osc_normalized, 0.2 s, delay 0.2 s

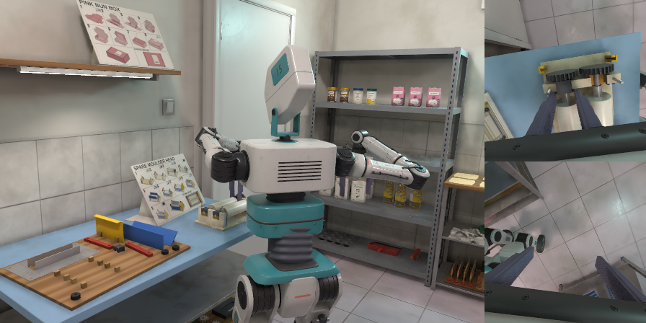R 220 -439 172, 0 0 -100, 0 -100 0, 128. L 563 25 83, 0 0 -100, -82 -57 0, 37. Base. Camera -1252 620 635, 93 -32 -19, -32 -95 3

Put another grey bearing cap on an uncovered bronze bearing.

[0.000, 0.000, 0.000, 0.000, 0.000, 0.000, -1.00, 0.004, 0.002, -0.006, 0.000, 0.000, 0.000, 0.58, 0.000, 0.000, 0.000]
